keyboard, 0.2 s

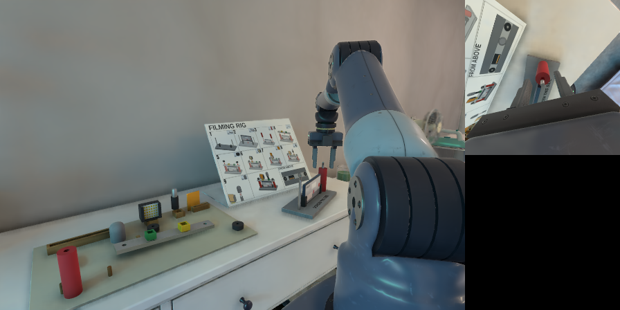R 327 236 910, 0 100 1, 99 0 -12, 48. Base. Camera 1263, 0 21 98, 100 1 0

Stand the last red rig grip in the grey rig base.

> a15 r27 s12
